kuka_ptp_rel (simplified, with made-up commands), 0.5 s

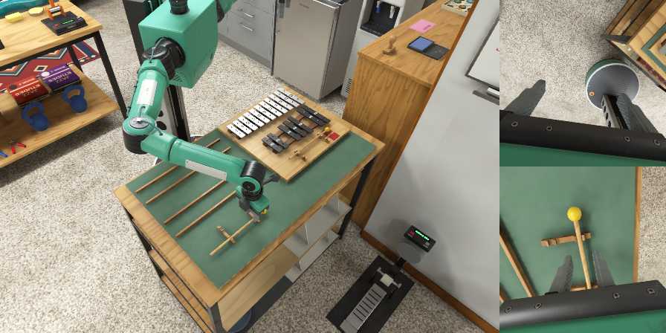R joints 96 71 -105 75 -86 82 -60, 586 -624 72, 0 0 -100, 89 -45 0, 30. L joints 116 78 -84 122 -68 113 -132, 402 397 311, 0 0 -100, 0 -100 0, 110. Torso joints 606. Base. Camera 788 -1220 1054, -22 62 -76, 94 33 0

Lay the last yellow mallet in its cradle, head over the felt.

R: PTP_REL {A1 -3.35, A2 0.08, A3 -0.60, A4 -0.41, A5 -0.55, A6 -3.51, A7 -0.39}
